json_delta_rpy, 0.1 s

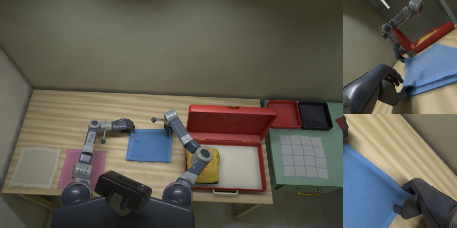R 568 -175 815, -50 -2 -87, 87 4 -50, 19, tips 15 30 125, 21 64 126, 4 64 125, -12 65 122, -27 67 109. L 589 64 817, 10 -54 -84, -15 82 -55, 21, tips 15 -29 125, 21 -65 125, 4 -65 125, -12 -65 122, -28 -67 109. Base. Camera -142 -152 2450, 46 -3 -89, -1 -100 3

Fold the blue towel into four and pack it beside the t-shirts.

{"right": {"position": {"x": 3.5, "y": -0.2, "z": 1.8}, "grip": 0.26, "index": {"index_x": 0.0, "index_y": 1.0, "index_z": 0.0}, "middle": {"middle_x": 0.0, "middle_y": 1.0, "middle_z": 0.0}, "ring": {"ring_x": 0.0, "ring_y": 1.0, "ring_z": 0.0}, "little": {"little_x": 0.0, "little_y": 1.0, "little_z": 0.0}}, "left": {"position": {"x": -0.2, "y": 3.4, "z": 1.9}, "grip": 0.26, "index": {"index_x": 0.0, "index_y": -1.1, "index_z": 0.0}}}
